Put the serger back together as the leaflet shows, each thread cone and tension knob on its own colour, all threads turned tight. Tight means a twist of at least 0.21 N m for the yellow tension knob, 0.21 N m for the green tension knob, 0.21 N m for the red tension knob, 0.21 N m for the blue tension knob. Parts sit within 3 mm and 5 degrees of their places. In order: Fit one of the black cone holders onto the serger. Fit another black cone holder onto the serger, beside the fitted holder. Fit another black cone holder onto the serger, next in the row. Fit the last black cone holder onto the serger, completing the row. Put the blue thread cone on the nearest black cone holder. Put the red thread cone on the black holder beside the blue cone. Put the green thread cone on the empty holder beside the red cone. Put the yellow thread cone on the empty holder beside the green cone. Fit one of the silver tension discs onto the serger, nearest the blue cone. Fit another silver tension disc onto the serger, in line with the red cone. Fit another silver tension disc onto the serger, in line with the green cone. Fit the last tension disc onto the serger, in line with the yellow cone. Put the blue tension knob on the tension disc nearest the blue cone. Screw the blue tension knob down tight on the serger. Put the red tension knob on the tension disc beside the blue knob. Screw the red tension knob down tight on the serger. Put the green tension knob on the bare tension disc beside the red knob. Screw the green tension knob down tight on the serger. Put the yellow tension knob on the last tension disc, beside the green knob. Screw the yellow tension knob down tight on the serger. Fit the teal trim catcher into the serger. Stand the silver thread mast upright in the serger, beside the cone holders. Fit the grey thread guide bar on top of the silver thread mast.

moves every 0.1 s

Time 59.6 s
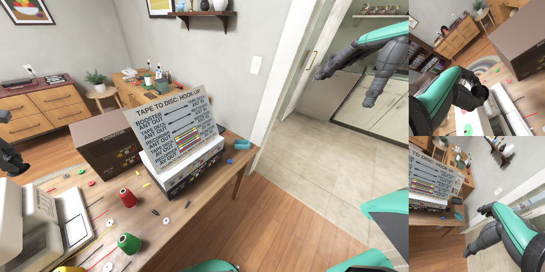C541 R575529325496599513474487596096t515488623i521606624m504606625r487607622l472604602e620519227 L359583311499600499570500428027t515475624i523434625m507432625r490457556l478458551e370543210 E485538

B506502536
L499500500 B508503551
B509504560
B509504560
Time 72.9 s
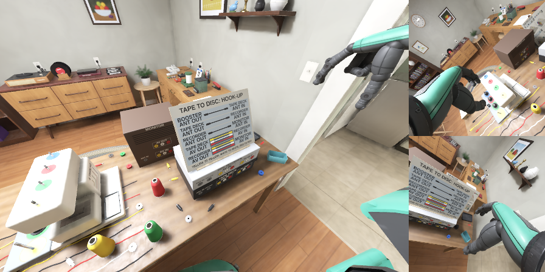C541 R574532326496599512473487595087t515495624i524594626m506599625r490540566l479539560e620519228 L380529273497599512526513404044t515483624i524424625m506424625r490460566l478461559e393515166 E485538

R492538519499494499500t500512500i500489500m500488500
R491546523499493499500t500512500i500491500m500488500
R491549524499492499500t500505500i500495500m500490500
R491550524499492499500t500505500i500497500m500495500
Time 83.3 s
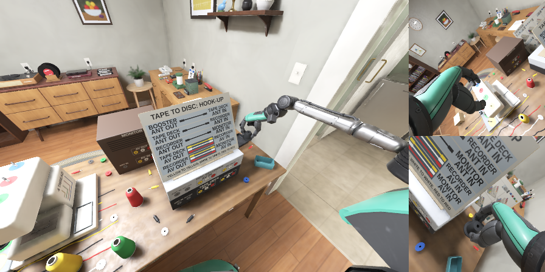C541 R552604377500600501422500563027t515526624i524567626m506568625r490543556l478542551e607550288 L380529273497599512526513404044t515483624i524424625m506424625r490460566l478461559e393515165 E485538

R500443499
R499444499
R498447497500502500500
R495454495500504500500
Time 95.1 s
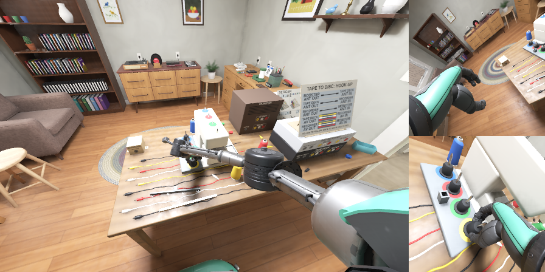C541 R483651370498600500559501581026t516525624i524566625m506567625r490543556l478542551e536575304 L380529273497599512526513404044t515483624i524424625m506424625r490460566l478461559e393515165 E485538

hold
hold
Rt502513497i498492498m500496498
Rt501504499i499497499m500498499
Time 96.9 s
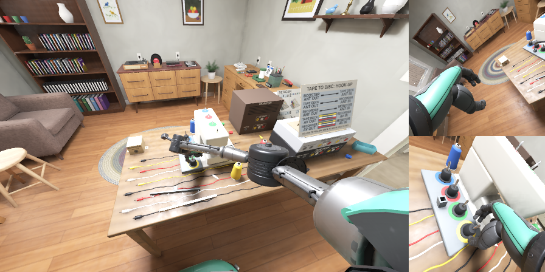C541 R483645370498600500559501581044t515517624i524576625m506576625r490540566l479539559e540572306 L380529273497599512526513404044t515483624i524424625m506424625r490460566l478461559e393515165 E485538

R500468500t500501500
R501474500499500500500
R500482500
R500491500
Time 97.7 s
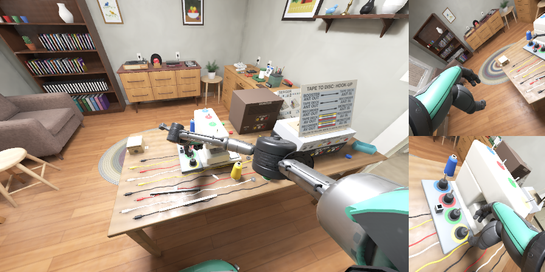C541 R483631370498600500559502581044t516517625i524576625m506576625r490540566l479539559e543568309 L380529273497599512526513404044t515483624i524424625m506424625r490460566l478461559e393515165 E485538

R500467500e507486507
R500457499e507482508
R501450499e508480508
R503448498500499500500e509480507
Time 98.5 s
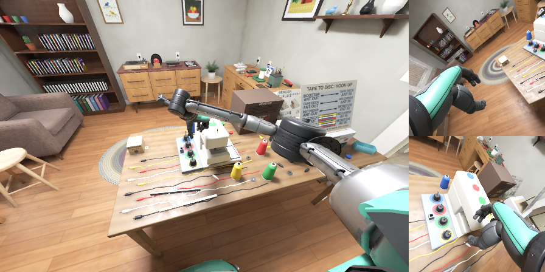C541 R491596366498600501552500585044t516517625i524576625m506576625r490540566l479539559e558556313 L380530273497599512526513404044t515483624i524424625m506424625r490460566l478461559e393515165 E485538

R545480478501488498500
R547482477501487498500e559490485
R547482476501486498500e559487479
R547481476501486499500e558486473
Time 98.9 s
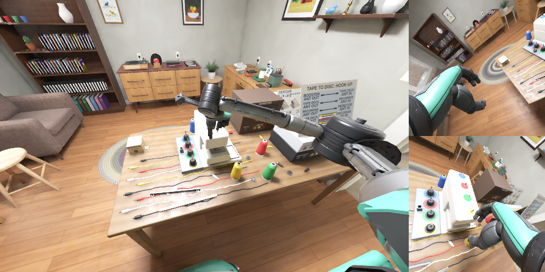C541 R510588356500600504535496593044t516517625i524576625m506576625r490540566l479539559e582553307 L380529273497599512526513404044t515483624i524424625m506424625r490460566l478461559e393515165 E485538

R546479477501487499500e555483468
R545479477501488499500
R543473479501488499500
R540470480501488499500
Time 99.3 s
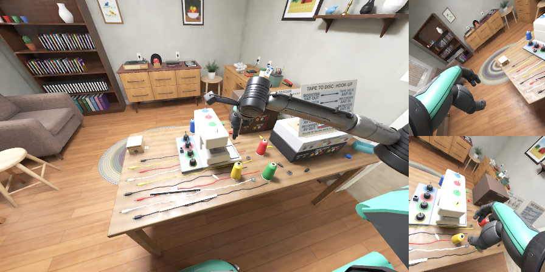C541 R529578347500600507518494598044t516517625i524576625m506576625r490540566l479539559e604545291 L380529273497599512526513404044t515483624i524424625m506424625r490460566l478461559e393515165 E485538

R537465481501489499500
R536462481501490500500
R535460482501490500500
R535460482501490500500
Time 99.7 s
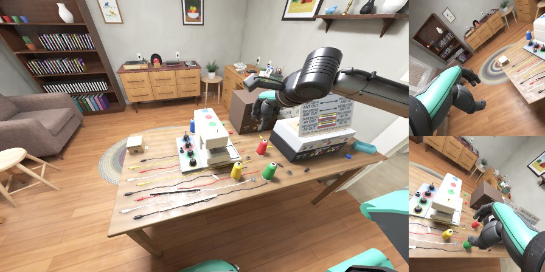C541 R544562339499600509502491600044t516517625i524576625m506576625r490540566l479539559e618535271 L380529273497599512526513404044t515483624i524424625m506424625r490460566l478461559e393515165 E485538

R535460483501490500500
R536460483501490500500
R536460483501490500500e507495453
R535461482501490500500e503500461
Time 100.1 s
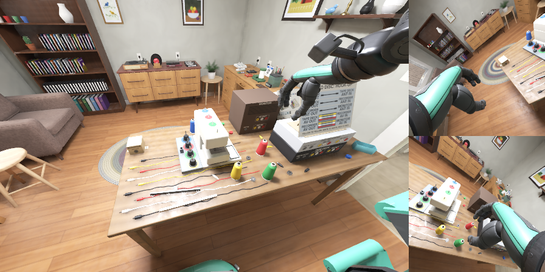C541 R559545332498599511488489599044t516517625i524576625m506576625r490540566l479539559e623529249 L380529273497599512526513404044t515483624i524424625m506424625r490460566l478461559e393515165 E485538

R533463483501490500500e501504471
R531466485501491500500
R524474489500494500500
R516483493500496500500
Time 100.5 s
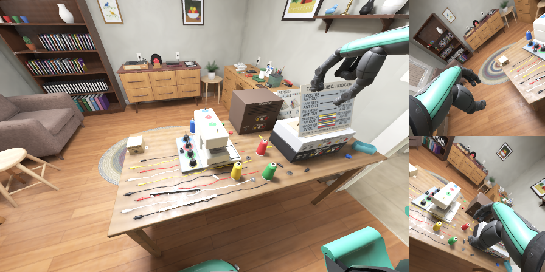C541 R571532326497599513476487596044t516517625i524576625m506576625r490540566l479539559e623531239 L380530273497599512526513404044t515483624i524424625m506424625r490460566l478461559e393515166 E485538

R508491497
R503497499500499500500
hold
hold
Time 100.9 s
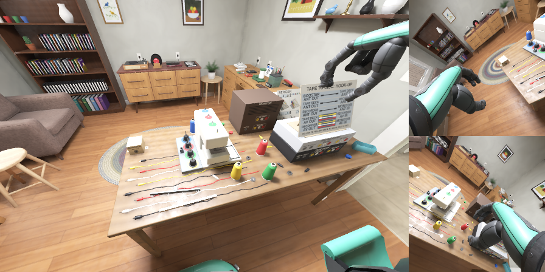C541 R573529325496599513474487595044t516517625i524576625m506576625r490540566l479539559e623531238 L380530273497599512526513404044t515483624i524424625m506424625r490460566l478461559e393515165 E485538

hold
hold
L494506500500498500500t500505500i500494500m500494500
L488514500500496500500t500510500i500490500m500490500
L479525501499493499500t500509500
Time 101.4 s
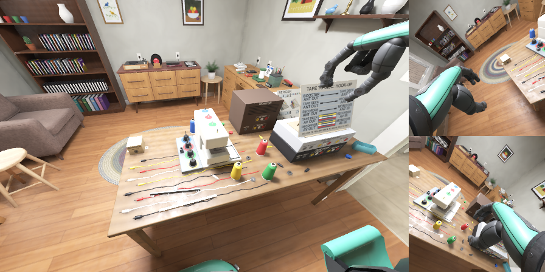C541 R573529325496599513474487596044t516517625i524576625m506576625r490540566l479539559e623531238 L377533273496599512530513405058t515490624i524417626m507417625r490460566l478461559e393515165 E485538

L472533501499491499500
L466539501498489500500
L464541501498488500500
L464542501499487500500
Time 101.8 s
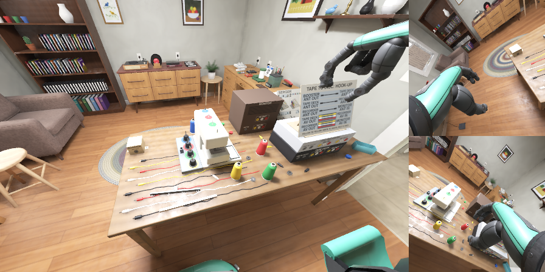C541 R573529325496599513474487596044t516517625i524576625m506576625r490540566l479539559e623531238 L365548274496600509543510410064t515493624i524414625m507414625r490460566l478461559e394513165 E485538

L464543501499487500500
L464543500499488500500
L464542501499488500500
L465540501499488500500
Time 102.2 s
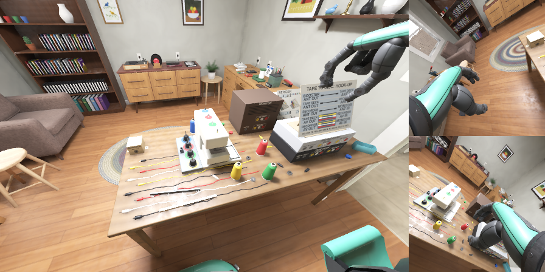C541 R573529325496599513474487596044t516517625i524576625m506576625r490540566l479539559e623531238 L348568274496600506560507420064t515493624i524414625m507414625r490460566l478461559e390512170 E485538

L468537501499489500500
L475529500499491500500
L483519500500494500500
L492509500
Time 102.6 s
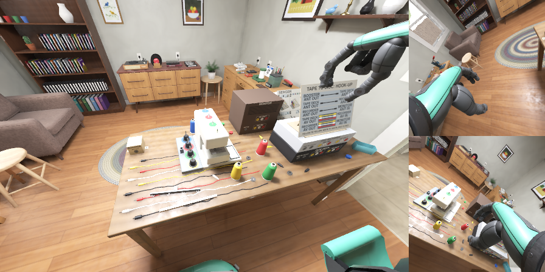C541 R573529325497599513474487596044t516517625i524576625m506576625r490540566l479539559e623531238 L339579273496600505568506427064t515493624i524414625m507414625r490460566l478461559e386513175 E485538

L498503500500499501500
hold
hold
hold
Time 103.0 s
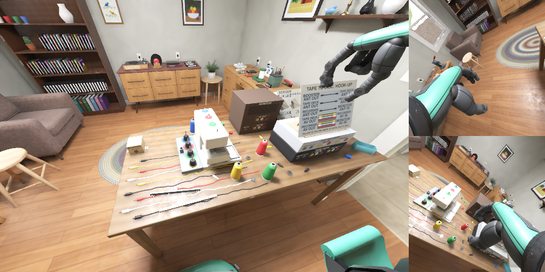C541 R573529325497599513474487596044t516517625i524576625m506576625r490540566l479539559e623531238 L338579273495600505568507427064t515493624i524414625m507414625r490460566l478461559e385513176 E485538

B499502499
B498504496
B496506492
B494509489
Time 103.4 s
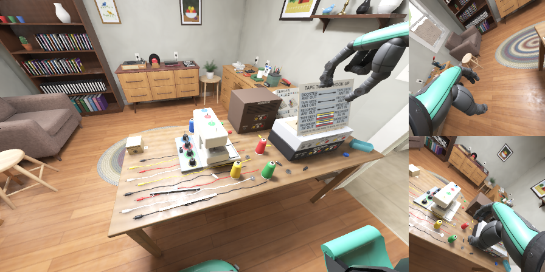C541 R573530325496599513474487596044t516517625i524576625m506576625r490540566l479539559e623531238 L338579273495600504568506427064t515493624i524414625m507414625r490460566l478461559e385513175 E485538

B492512487
B490515484
B489517481
B488520477
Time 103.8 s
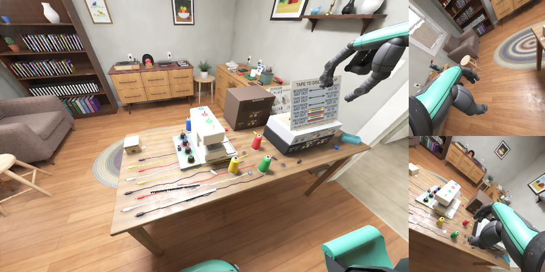C541 R573529325496599513474487596044t516517625i524576625m506576625r490540566l479539559e624531240 L338579273495600505568507427064t515493624i524414625m507414625r490460566l478461559e386513175 E485538

L499500500 B486522475
B484525472
B483527470
B482530467
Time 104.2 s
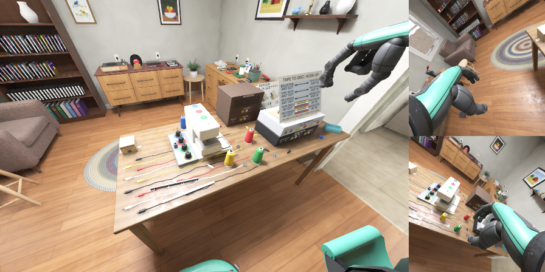C541 R573530325496599513474487596044t516517625i524576625m506576625r490540566l479539559e624531241 L338579274495600505568507427064t515493624i524414625m507414625r490460566l478461559e387513176 E485538

B481531465
B480533462
B479535460
B477537459
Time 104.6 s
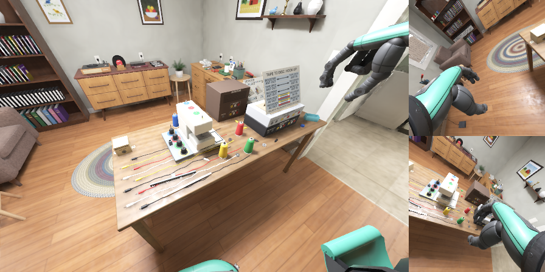C541 R573530325496599513474487596044t516517625i524576625m506576625r490540566l479539559e624531241 L338579273495600504568507427064t515493624i524414625m507414625r490460566l478461559e387513175 E485538

B476539458
B476540456
B476541454
B475542453
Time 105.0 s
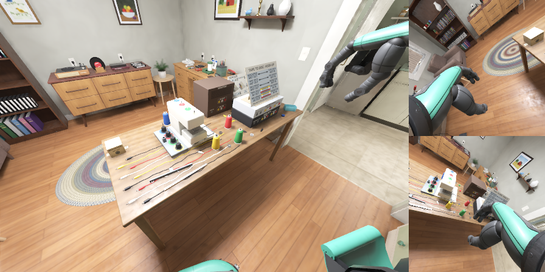C541 R573529325496599513474487596044t516517625i524576625m506576625r490540566l479539559e624531242 L338579274495600505568507427064t515493624i524414625m507414625r490460566l478461559e388513176 E485538

B474543452
B474544451
B473544451
B473545450
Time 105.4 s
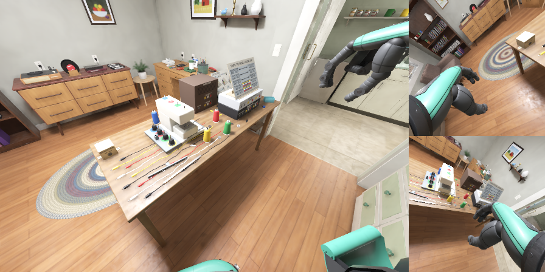C541 R573529325496599513474487596044t516517625i524576625m506576625r490540566l479539559e623531238 L338579274495600505568507427064t515493624i524414625m507414625r490460566l478461559e385513176 E485538

B473545450
B474545450
B474544451
B474544451
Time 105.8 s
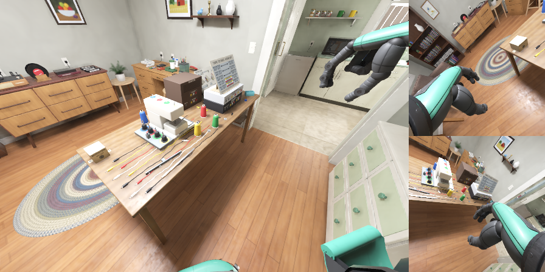C541 R573529325496599513474487596044t516517625i524576625m506576625r490540566l479539559e623531238 L338579274495600505568507427064t515493624i524414625m507414625r490460566l478461559e385513176 E485538

B474543452
B474543452
B474542453
B475541455
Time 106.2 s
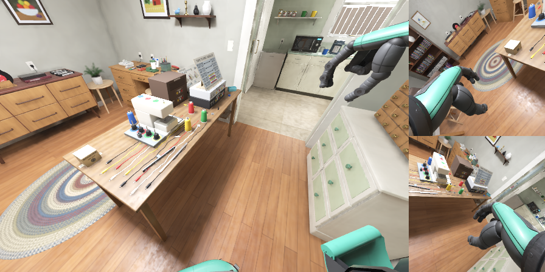C541 R573529325496599513474487596044t516517625i524576625m506576625r490540566l479539559e624531242 L338579274495600505568507427064t515493624i524414625m507414625r490460566l478461559e388513176 E485538

B476539457
B477538458
B478536459
B479535461
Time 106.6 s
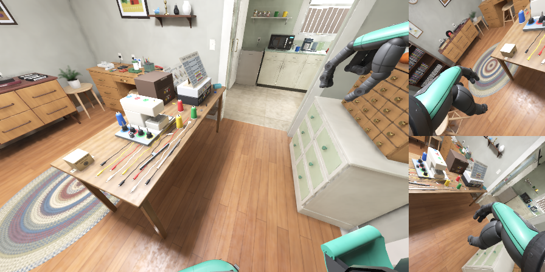C541 R573529325496599513474487596044t516517625i524576625m506576625r490540566l479539559e623531238 L338579274495600505568507427064t515493624i524414625m507414625r490460566l478461559e385513176 E485538

B480533463
B481531465
B483528468
B484526471
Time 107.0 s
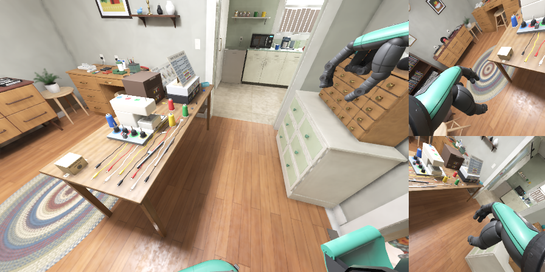C541 R573529325497599513474486595044t516517625i524576625m506576625r490540566l479539559e624531241 L338579274495600505568507427064t515493624i524414625m507414625r490460566l478461559e387513176 E485538

B485524473
B486522475
B488519478
B489517482
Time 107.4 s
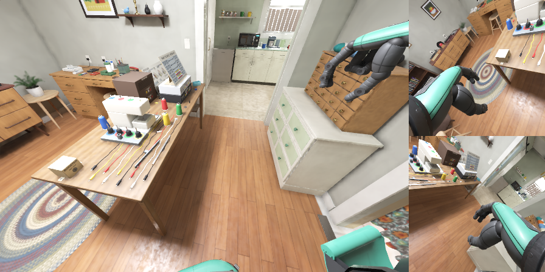C541 R573529325497599513474487595044t516517625i524576625m506576625r490540566l479539559e624531240 L338579274495600505568507427064t515493624i524414625m507414625r490460566l478461559e386513176 E485538

B491514485
B493511487
B495508490
B496506494
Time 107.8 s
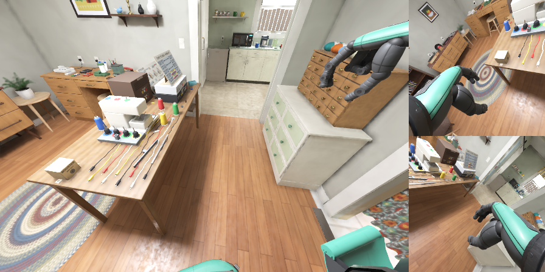C541 R573529325497599513474487596044t516517625i524576625m506576625r490540566l479539559e623531238 L338579274495600505568507427064t515493624i524414625m507414625r490460566l478461559e385513176 E485538

B498503497
B499502498
B500503497
B499506494
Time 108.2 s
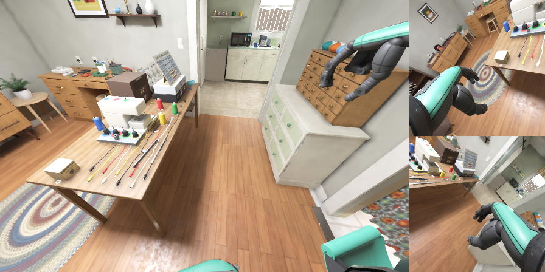C541 R573530325496599513474487596044t516517625i524576625m506576625r490540566l479539559e623531238 L338579274495600505568507427064t515493624i524414625m507414625r490460566l478461559e385513175 E485538

B499510491
B498514487
B498517484
B498520481
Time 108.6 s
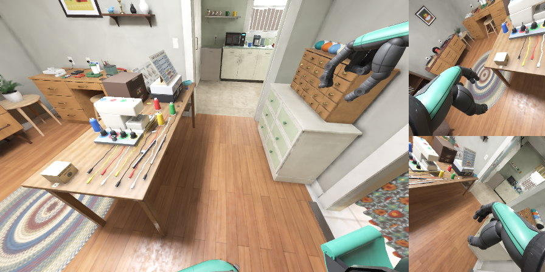C541 R573529325496599513474487596044t516517625i524576625m506576625r490540566l479539559e624531239 L338579274495600505568507427064t515493624i524414625m506414625r490460566l478461559e386513175 E485538

B497523479
B497526476
B497529473
B496533469
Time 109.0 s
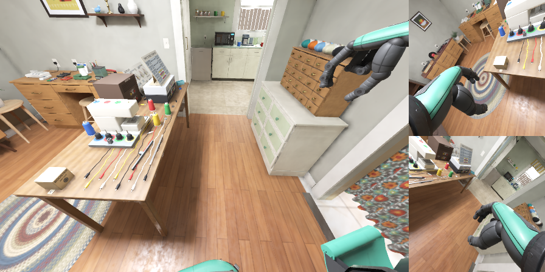C541 R573530325496599513474487596044t516517625i524576625m506576625r490540566l479539559e624531240 L338579274495600505568507427064t515493624i524414625m507414625r490460566l478461559e387513175 E485538

R498499500 B496536467
B496538465
B496540463
B495542460
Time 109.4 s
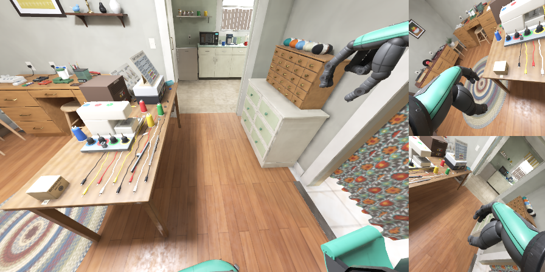C541 R573529325496599513474487596044t516517625i524576625m506576625r490540566l479539559e625531241 L338579274495600505568507427064t515493624i524414625m507414625r490460566l478461559e388513175 E485538

B495545458
B495547456
B496549455
B495550454
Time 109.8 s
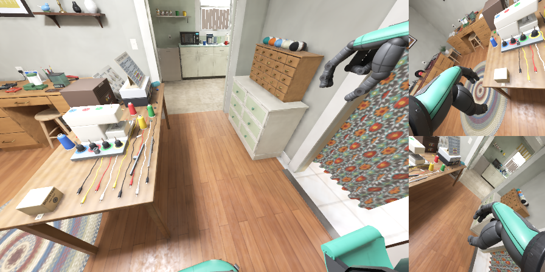C541 R573529325496599513474487596044t516517625i524576625m506576625r490540566l479539559e625531242 L338579274495600505568507427064t515493624i524414625m507414625r490460566l478461559e388513175 E485538

B495552452
B495553451
B495554450
B495554449
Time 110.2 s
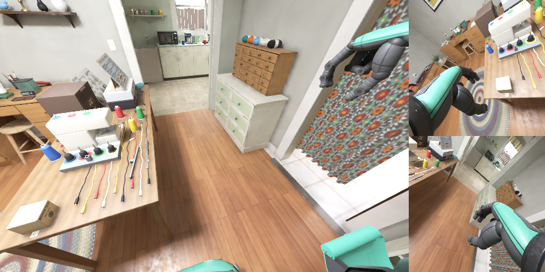C541 R573529325496599513474487596044t516517625i524576625m506576625r490540566l479539559e625531242 L338579274495600505568507427064t515493624i524414625m507414625r490460566l478461559e389513175 E485538

B495555448
B495556448
B494556448
B495556448
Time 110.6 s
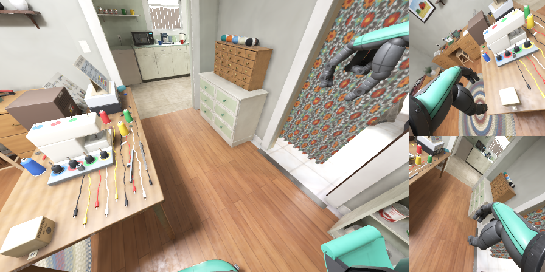C541 R573529325496599513474487596044t516517625i524576625m506576625r490540566l479539559e626531242 L338579274495600505568506427064t515493624i524414625m507414625r490460566l478461559e389513175 E485538

B495556449
B495555449
B494554450
B495554450
